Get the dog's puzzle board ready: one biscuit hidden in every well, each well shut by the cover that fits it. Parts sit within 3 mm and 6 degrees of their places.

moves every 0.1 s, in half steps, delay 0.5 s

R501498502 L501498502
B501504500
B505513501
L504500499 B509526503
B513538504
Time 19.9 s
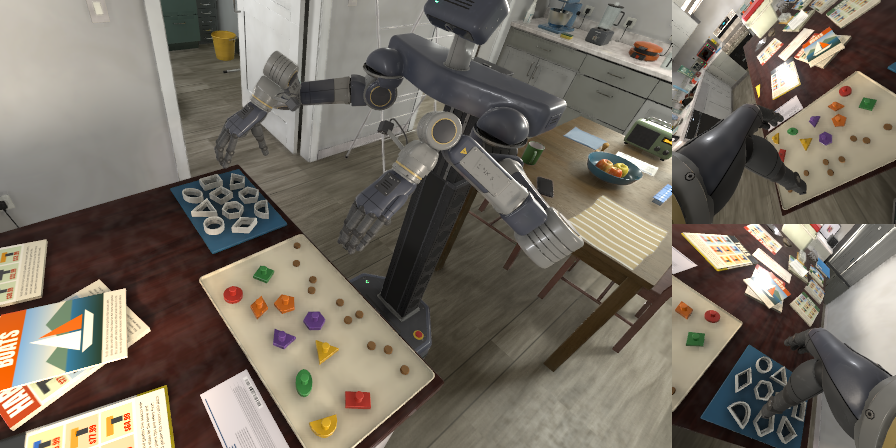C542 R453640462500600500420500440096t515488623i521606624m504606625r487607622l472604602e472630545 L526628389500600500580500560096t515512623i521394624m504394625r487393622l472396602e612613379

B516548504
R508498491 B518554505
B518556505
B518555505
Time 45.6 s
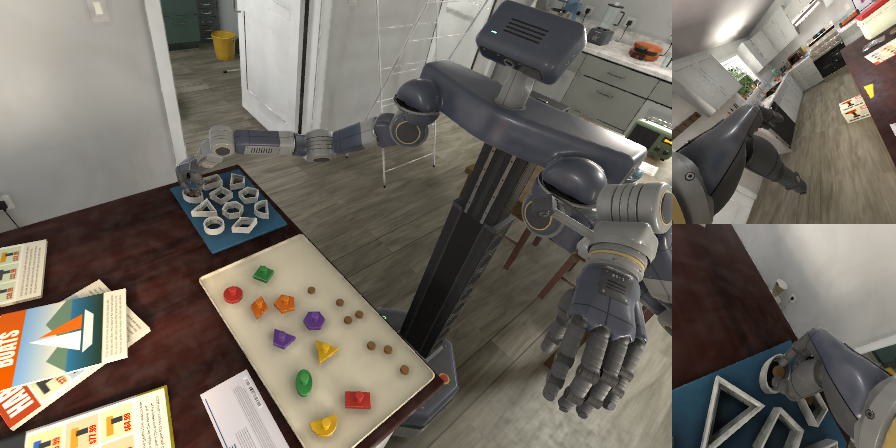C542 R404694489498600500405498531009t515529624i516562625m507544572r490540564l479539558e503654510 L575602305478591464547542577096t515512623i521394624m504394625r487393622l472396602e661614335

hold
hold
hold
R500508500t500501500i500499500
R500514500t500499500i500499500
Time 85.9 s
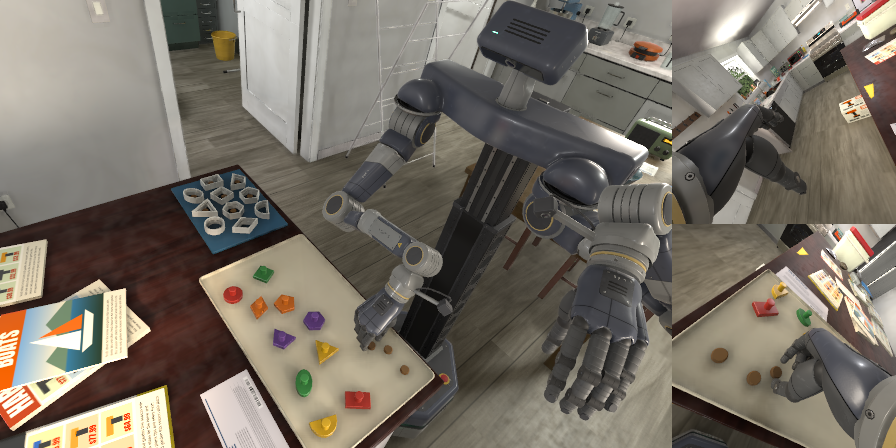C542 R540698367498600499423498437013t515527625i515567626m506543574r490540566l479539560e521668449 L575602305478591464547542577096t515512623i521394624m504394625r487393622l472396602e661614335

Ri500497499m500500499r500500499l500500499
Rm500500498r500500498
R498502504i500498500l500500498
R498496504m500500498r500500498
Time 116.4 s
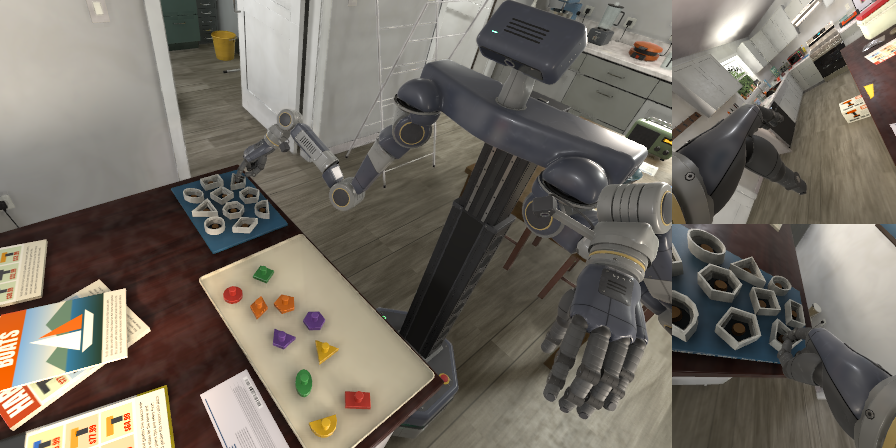C542 R449697520500600500402500479000t533578595i529610621m506540564r490538559l478538555e527681487 L575602305478591464547542577096t515512623i521394624m504394625r487393622l472396602e661614335

R492468473500504500500i500499500
R481468442500508500500
R474482419500512500500i500501500
R473502412500514500500i500501500
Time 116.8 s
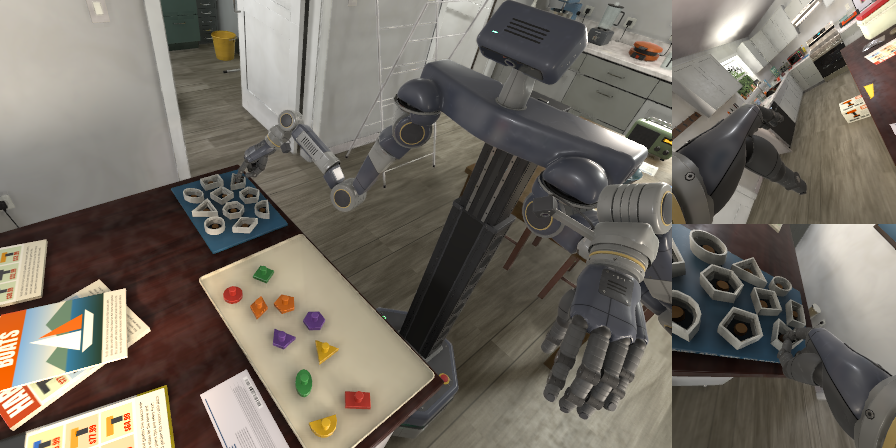C542 R450697519500600500402500479000t533578595i529611621m506540564r490538559l478538555e528682487 L575602305478591464547542577096t515512623i521394624m504394625r487393622l472396602e661614335

R482522434
R491532465500504500500
R498528489
R500518500
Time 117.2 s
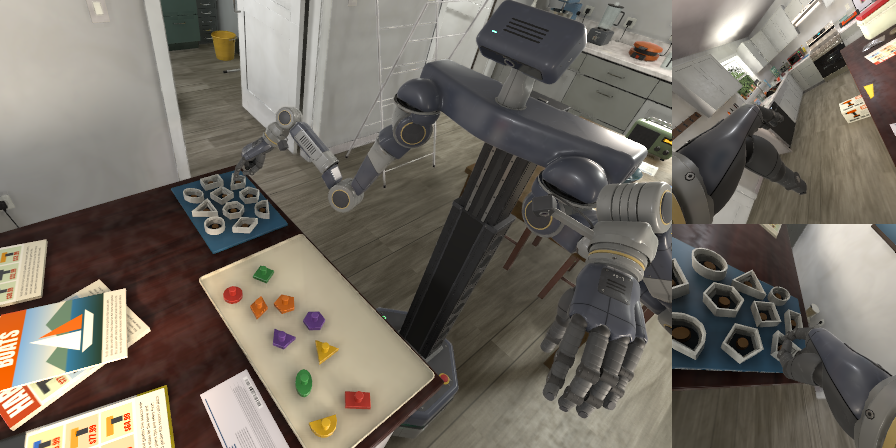C542 R448691512500600500402500482000t533578595i529609621m506540564r490538559l478538555e526681484 L575602305478591464547542577096t515512623i521394624m504394625r487393622l472396602e661614335

R497508503
R493502501
R490502504
R490502504i500499500
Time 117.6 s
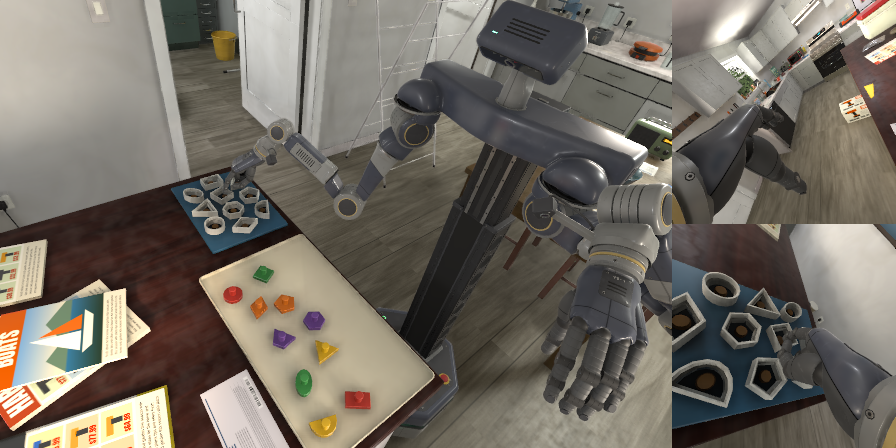C542 R444695498501600500401501489000t533578595i529610621m506540564r490538559l478538555e530682479 L575602305478591464547542577096t515512623i521394624m504394625r487393622l472396602e661614335

hold
R500500503i500498500
R503488503i499498501
R500476497
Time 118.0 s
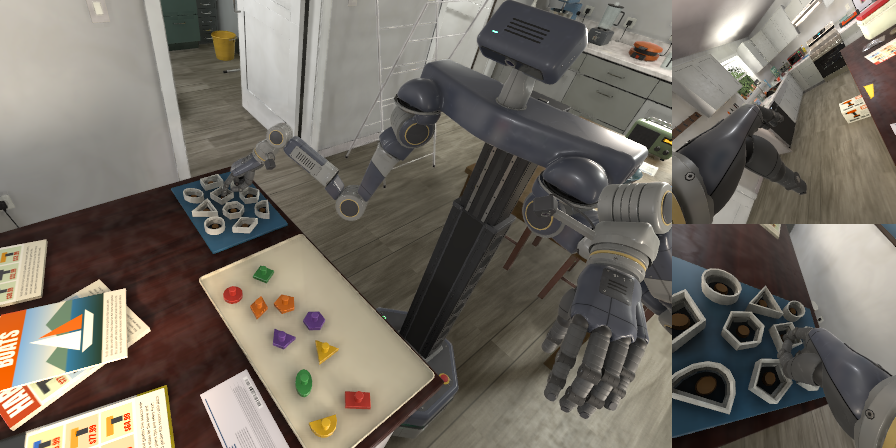C542 R443697497500600500401500489000t533578595i529611621m506540564r490538559l478538555e530683479 L575602305478591464547542577096t515512623i521394624m504394625r487393622l472396602e661614335

R488468474
R478468448i500501500
R469482429
R466502421
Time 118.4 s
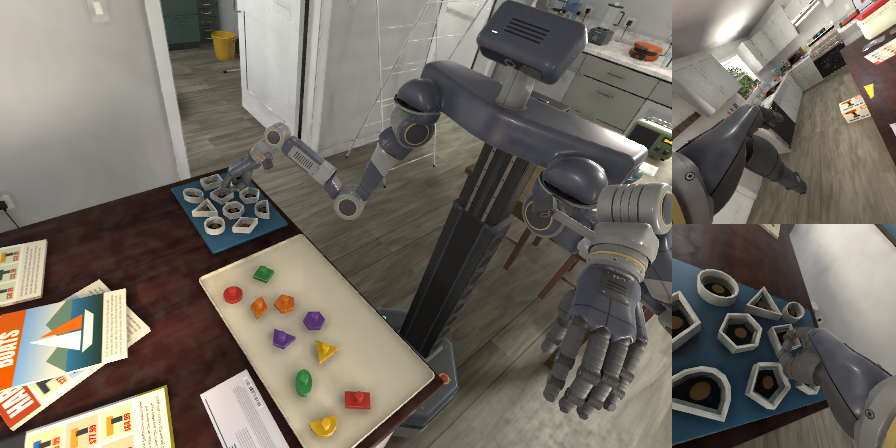C542 R441697498500600500401500489000t533578595i529611621m506540564r490538559l478538555e529682479 L575602305478591464547542577096t515512623i521394624m504394625r487393622l472396602e661614335

R474520440
R488532468
R498528491
R501518502
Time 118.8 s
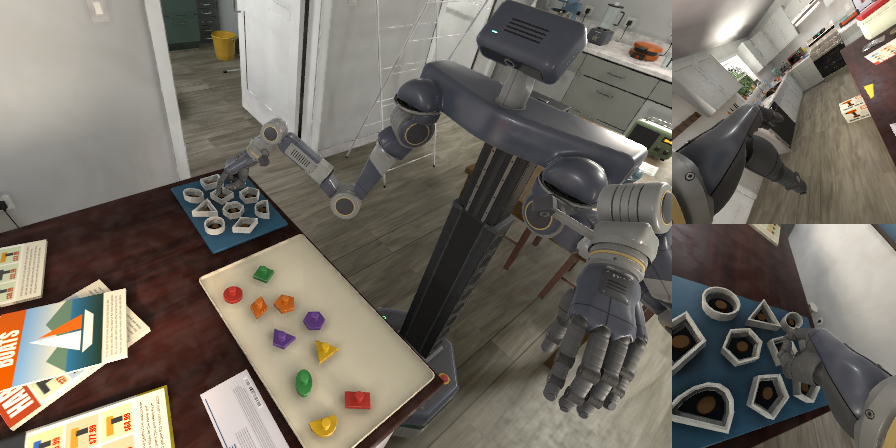C542 R438690490500600500401500489000t533578595i528610622m506540564r490538559l478538555e525680476 L575602305478591464547542577096t515512623i521394624m504394625r487393622l472396602e661614335

R503508503
R505502503
R504502505
Ri500499500
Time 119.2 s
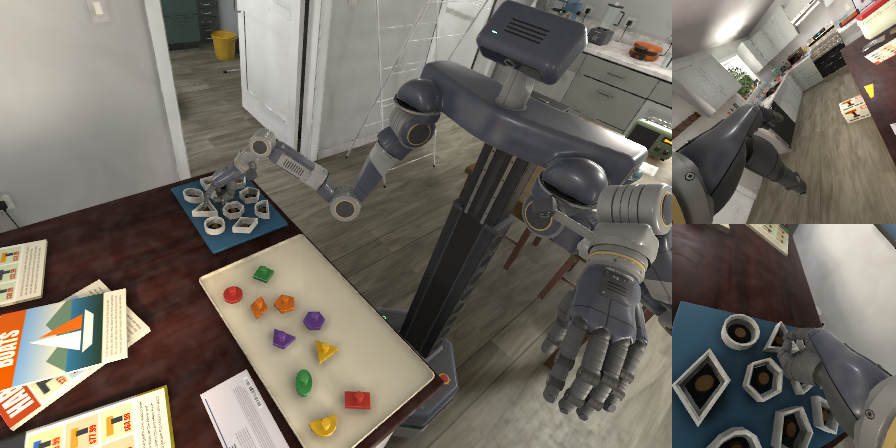C542 R433695478501600500401501489000t533578595i528610621m506540564r490538559l478538555e526680474 L575602305478591464547542577096t515512623i521394624m504394625r487393622l472396602e661614335

hold
Ri500498500
hold
Ri500497501
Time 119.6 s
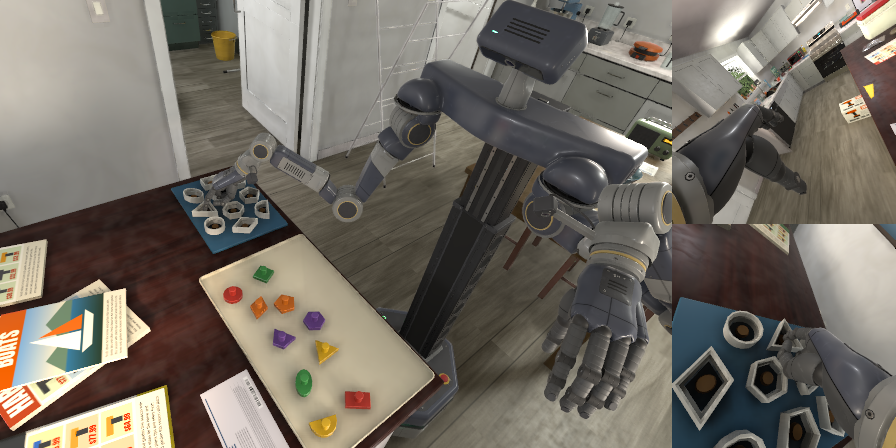C542 R433697478500600500401500489000t533578595i529611621m506540564r490538559l478538555e527680474 L575602305478591464547542577096t515512623i521394624m504394625r487393622l472396602e661614335

Ri500497501
R501492502
R503480503
R504458499i500499501
